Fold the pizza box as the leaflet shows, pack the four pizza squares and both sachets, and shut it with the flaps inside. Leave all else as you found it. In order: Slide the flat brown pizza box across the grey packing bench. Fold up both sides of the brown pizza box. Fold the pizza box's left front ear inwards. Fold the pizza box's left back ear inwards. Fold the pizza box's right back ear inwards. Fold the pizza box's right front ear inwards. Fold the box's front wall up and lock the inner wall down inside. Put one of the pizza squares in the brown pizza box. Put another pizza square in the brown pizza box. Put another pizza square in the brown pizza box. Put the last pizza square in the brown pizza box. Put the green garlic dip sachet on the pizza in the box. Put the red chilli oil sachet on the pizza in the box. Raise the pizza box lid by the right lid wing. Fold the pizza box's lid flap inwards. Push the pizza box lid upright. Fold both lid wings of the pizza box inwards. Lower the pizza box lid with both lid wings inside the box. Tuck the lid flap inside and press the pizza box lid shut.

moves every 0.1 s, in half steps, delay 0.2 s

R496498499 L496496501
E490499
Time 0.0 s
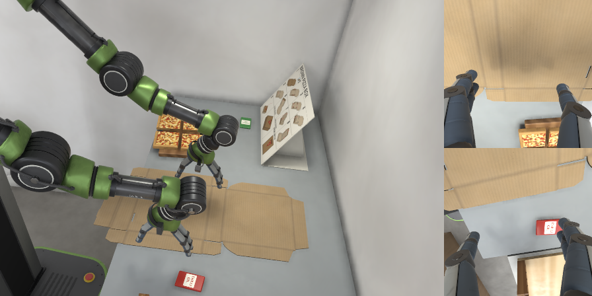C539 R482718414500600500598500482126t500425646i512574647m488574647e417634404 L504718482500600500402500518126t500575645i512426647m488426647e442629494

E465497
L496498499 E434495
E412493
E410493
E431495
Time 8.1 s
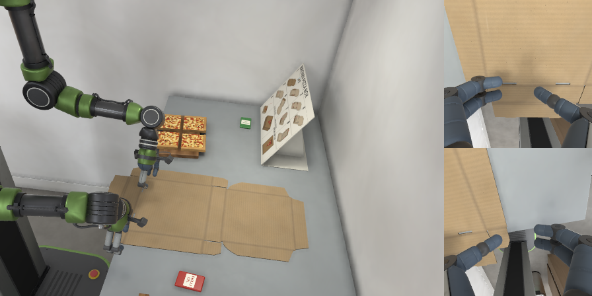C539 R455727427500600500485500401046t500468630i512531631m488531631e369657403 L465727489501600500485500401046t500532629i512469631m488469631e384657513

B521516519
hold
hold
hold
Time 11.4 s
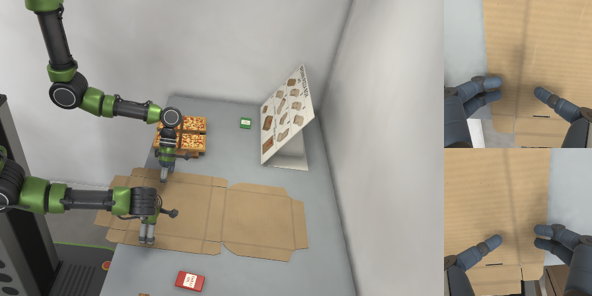C539 R468740440499600500490500400046t500468630i512531631m488531631e384663410 L474740502500600500490500400046t500532629i512469631m488469631e392663520

R498514498
hold
Lt500500502
Rt500499502
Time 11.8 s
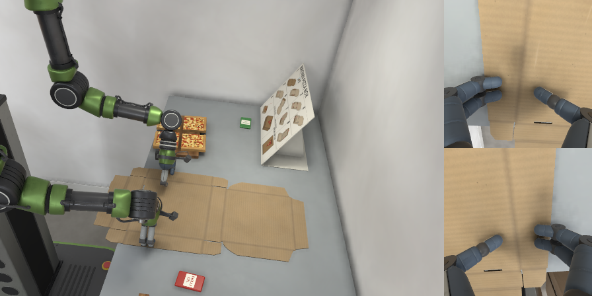C539 R469742440500600500490500400046t500468628i512531630m488531630e385662411 L475742502501600499490499400046t500532628i512469630m488469630e394662520

Ri500500501m500500501
R488514499 L484514501
R468514500 L464516504t500501503m500500501
R440516504t500498503 L438516506502498502500i500500501
R412516506498498502500 L410516508
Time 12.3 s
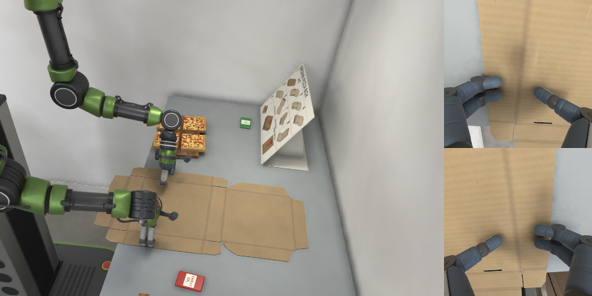C539 R469742440501600501490501400046t500468629i512531630m488531630e384663411 L475742502501600499490499400046t500532629i512469630m488469630e393663520

R400516507i500500501m500500501 L396516509
R402516505 L398516509t500503503
R420508504498498502500t500497503 L416510508m500500502
R444494502 L442496506
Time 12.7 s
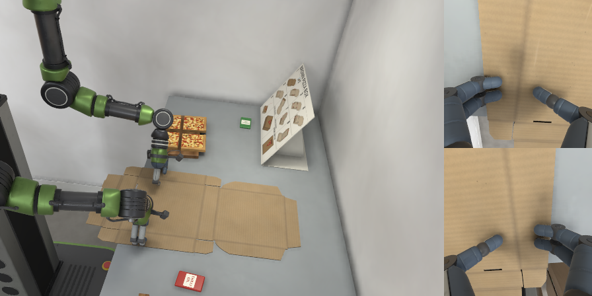C539 R460742441501600501491501400045t500469629i512531630m488531630e376662409 L466742503501600499491499400045t500531629i512469630m488469630e384662520

R453486493501498508500 L453486513503500508500t500504503
R450482477505498518500t500497502 L452482529499500520500m500499501
R438484466512500523500t500499500 L443484544492500527500t500502501m500500499
R423492459518502525500t500501498i500500499 L431494553486498527500t500499499
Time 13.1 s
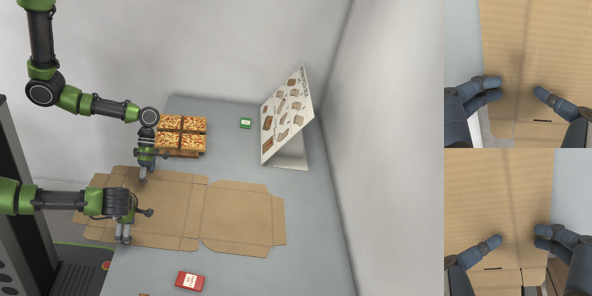C539 R448742441499600501491501400048t500466631i512531631m488531631e366662407 L454741504499600499492499400047t500533631i512469631m488469632e373661520

R429502465517502519500t500502498 L437502544485498521500t500498498
R452504479513502511500 L456504529489498513500
hold
hold
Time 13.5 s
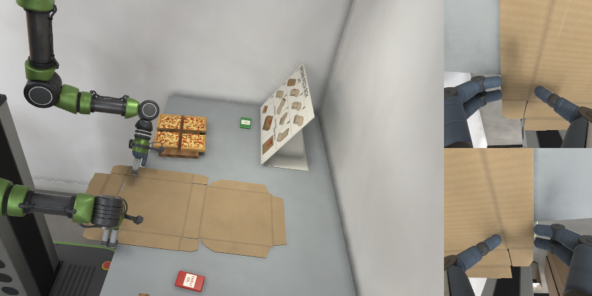C539 R438740436487599510490509401047t500467630i512531630m488531631e361660410 L444740512486599492493491401047t500533630i512469631m488469631e373661517

R498500498
hold
hold
R498500500
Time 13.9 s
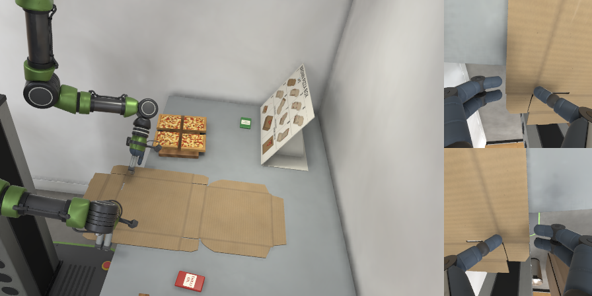C539 R436740435486598512490510401046t500468630i512531630m488531631e360660410 L442741513484598490493489401046t500532630i512469631m488469631e373661516

hold
hold
hold
hold
R498508500512502495500 L498508502490500497500
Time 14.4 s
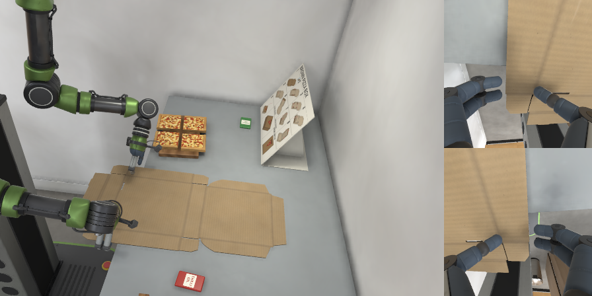C539 R436740435486598512490510401046t500468630i512531630m488531631e360660410 L442741513484598490493489401046t500532630i512469631m488469631e373661516

R494514498521504491500 L496516504478498496500
R494522498533504488500 L496524504466496494500
R496522500537504487500 L498524502462496495500
R498520506529504488500 L500518496470496494500
R501514514519502491500 L499512488479498493500
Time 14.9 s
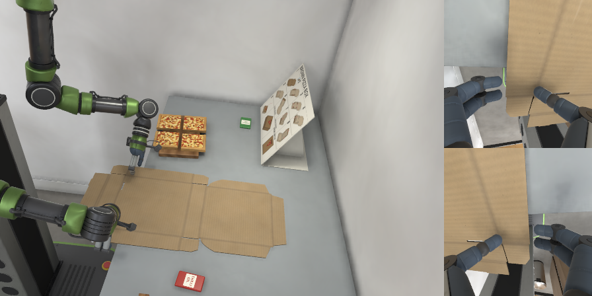C539 R435743435490597523489522403046t500468630i512531630m488531631e360660413 L442743513486597478494477403046t500532630i512469631m488469631e376662515

R502508524506500494500 L496506476492500495500
R500502532498500494500 L494504466502500494500
R498498532484500497500 L494498466516502495500t500501500
R498494526474498498500m500500499 L494496470528502494500
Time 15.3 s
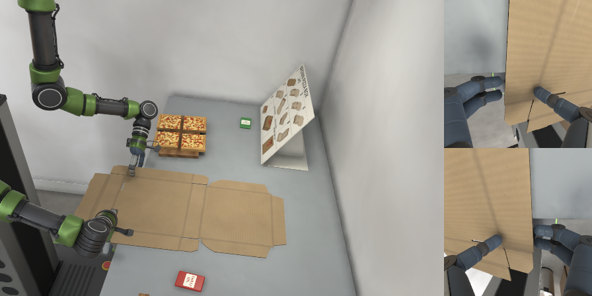C539 R436745438495594534489533406046t500468629i512531630m488531631e360660413 L442745511489594467494466406045t500531629i512469631m488469631e377662515

R499492520464498498500 L494492476538502493500t500503501
R499490518460498501500 L495492480541502491500t500507503
R499490518456498499500t500498501i500497500m500495499 L495490482543502491500t500510504i500500499
R501488518454498499500t500497502i500496500m500494499 L495490484543502491500t500509504i500501499m500503499
